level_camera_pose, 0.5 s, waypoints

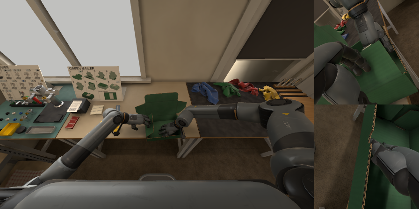R 118 720 290, 33 94 -8, -90 34 28, 28, tips 58 103 74, 33 144 96, 6 153 101, -22 144 97. L -97 631 307, 19 98 5, -95 19 -25, 63, tips 17 -7 124, 27 -84 125, 6 -90 124, -16 -90 121. Base. Head 0 52. Camera 1548, 0 79 62, 100 0 0
R529680323533594492410534528028t500500500i500500500m500500500r500500500 L476658327519598505405519475063t500500500i500500500m500500500r500500500 B500500500 E500500

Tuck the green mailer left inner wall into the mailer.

R531682322539591489412540525013i500501499m499489512r500499500 L480660327508600502404508475072t500504500i501490499m500499501
